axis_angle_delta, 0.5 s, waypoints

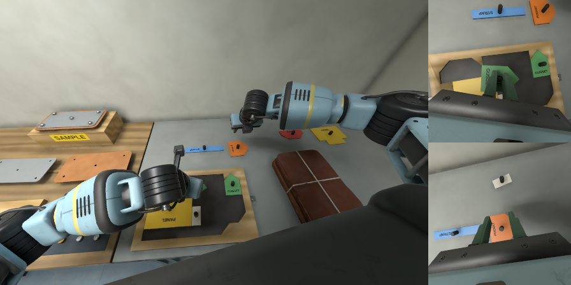R 613 -246 95, 44 -6 -89, -12 -99 1, 38. L 419 -3 86, 42 -25 -87, -51 -86 0, 13. Base. Head -14 48. Camera 176 -19 542, 65 -16 -74, -24 -97 0

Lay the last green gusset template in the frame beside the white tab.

right position: 8.0 -3.7 -2.0; rotation: -0.03 -0.31 0.95 7.3
left position: -10.4 -4.1 -1.1; rotation: 0.00 0.01 1.00 9.3; gripper: 0.0
base: 0.0 0.0 0.0
head: 0.0 -0.1
